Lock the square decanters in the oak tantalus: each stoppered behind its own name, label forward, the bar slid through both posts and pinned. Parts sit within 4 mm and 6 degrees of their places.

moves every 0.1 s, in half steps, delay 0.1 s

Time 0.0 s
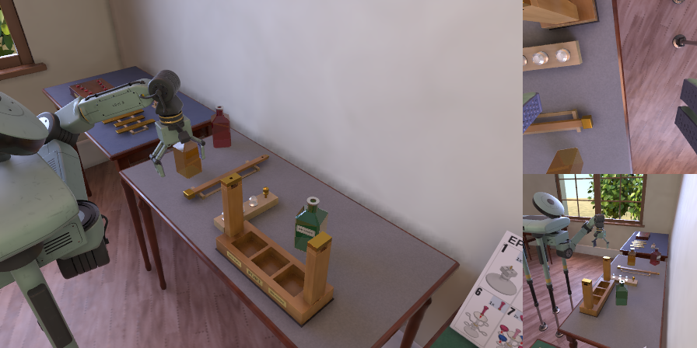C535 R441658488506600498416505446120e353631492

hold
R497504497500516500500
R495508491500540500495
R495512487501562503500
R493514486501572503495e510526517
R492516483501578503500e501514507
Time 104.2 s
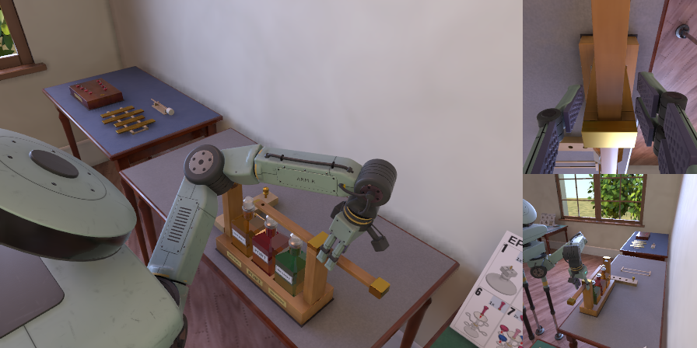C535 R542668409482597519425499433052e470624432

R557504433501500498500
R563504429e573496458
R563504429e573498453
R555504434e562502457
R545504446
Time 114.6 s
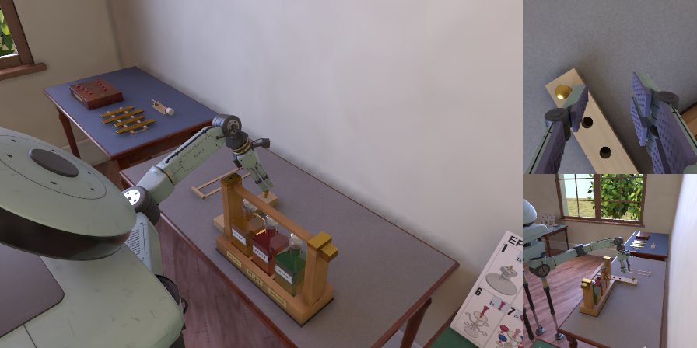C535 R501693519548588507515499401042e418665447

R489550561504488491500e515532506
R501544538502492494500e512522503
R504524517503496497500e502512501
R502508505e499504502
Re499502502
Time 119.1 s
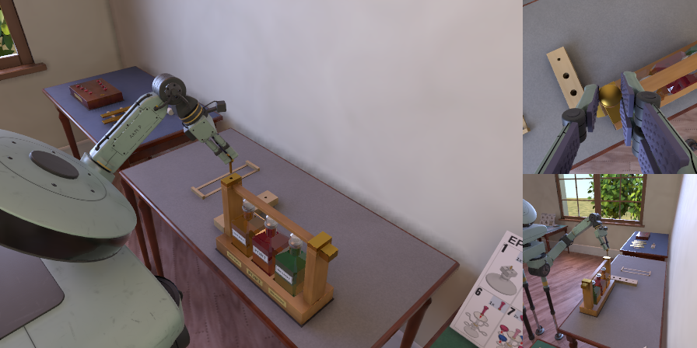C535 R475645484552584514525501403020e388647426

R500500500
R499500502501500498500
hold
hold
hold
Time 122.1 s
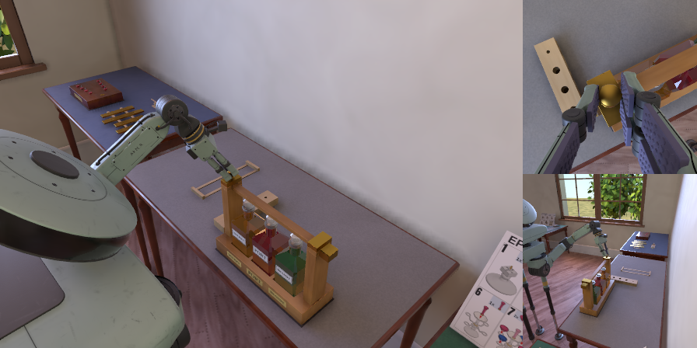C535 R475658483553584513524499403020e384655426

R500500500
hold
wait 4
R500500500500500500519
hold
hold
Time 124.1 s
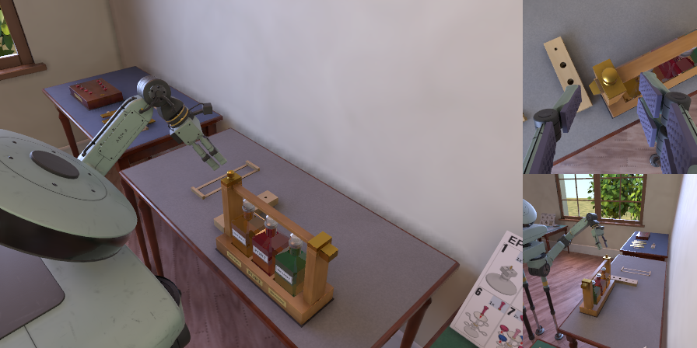C535 R465643481553584513524499403060e383647422

R451456487
R470474494
R490492498
hold
R500500500
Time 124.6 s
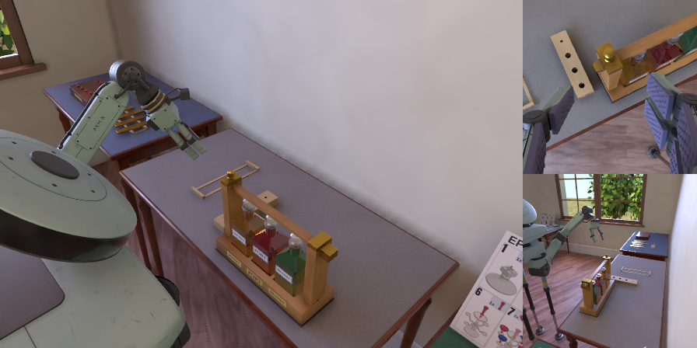C535 R454633478553584513524499403069e380641415

hold
hold
hold
hold
hold
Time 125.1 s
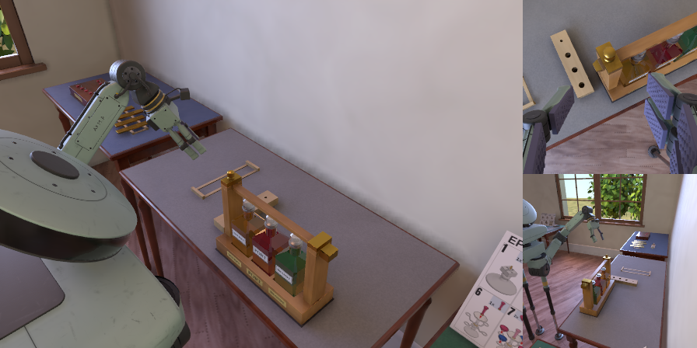C535 R454633478553584513524499403069e380641415

hold
hold
hold
hold
hold
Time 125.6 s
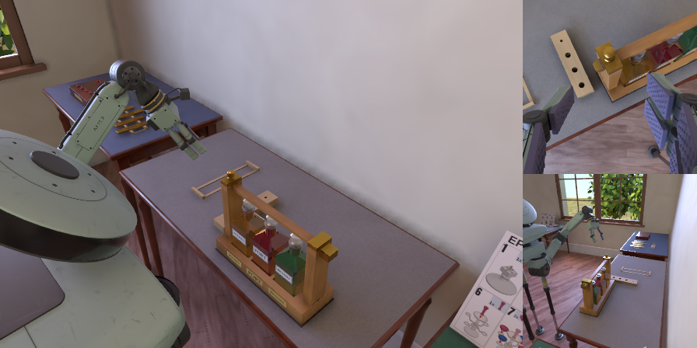C535 R454633478553584513524499403069e380641415

done
